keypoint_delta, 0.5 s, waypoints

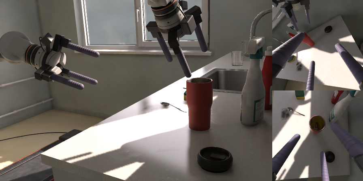R 133 120 751, 36 83 43, 86 -48 20, 100. L -139 145 754, 91 33 -24, -36 36 -86, 100. Camera 350, -2 26 97, 100 6 0

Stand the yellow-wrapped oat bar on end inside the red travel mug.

R500500502498500499499500499 L500500500
